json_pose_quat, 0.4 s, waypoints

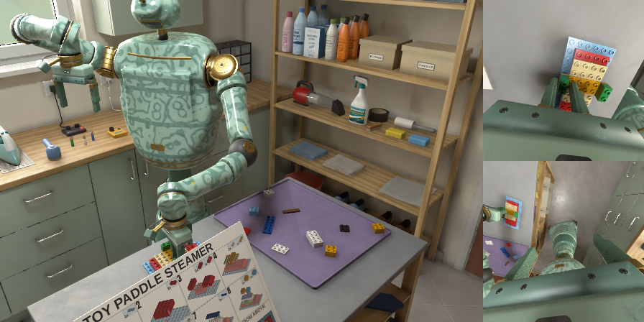R 403 -84 446, 0 0 -100, 0 -100 0, 110. L 511 270 51, -1 0 -100, -56 -83 0, 25. Base. Camera 1313 773 838, -83 -31 -45, -35 94 -1
{"right": {"position": [0.403, -0.084, 0.446], "rotation": [0.000, 1.000, 0.000, -0.001], "gripper": 0.110}, "left": {"position": [0.511, 0.270, 0.051], "rotation": [0.002, 0.955, -0.295, -0.002], "gripper": 0.025}, "base": [0.000, 0.000, 0.000]}

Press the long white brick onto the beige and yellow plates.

{"right": {"position": [0.402, -0.084, 0.446], "rotation": [0.000, 1.000, 0.000, 0.000]}, "left": {"position": [0.494, 0.285, 0.081], "rotation": [0.004, 0.955, -0.295, -0.003]}, "base": [0.000, 0.000, -0.001]}
